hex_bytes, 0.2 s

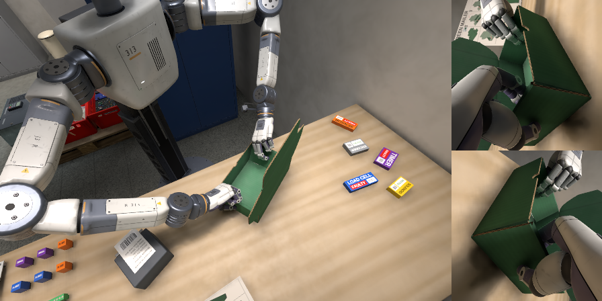R -41 682 282, 52 85 -13, 52 -19 84, 3, tips 14 40 122, 22 58 125, 7 59 124, -10 43 56, -22 42 51. L 90 673 479, 33 85 -42, 54 20 82, 23, tips 15 -28 124, 24 -67 125, 6 -66 125, -10 -42 60, -21 -40 54. Base. Camera 726, -8 79 60, 99 11 0

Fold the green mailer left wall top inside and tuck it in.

800800800800800800FFF80F8018008008008008008008008008008008008008008057FD800800800800C4380080080080080080080080080080180C8177FB80B811800800800
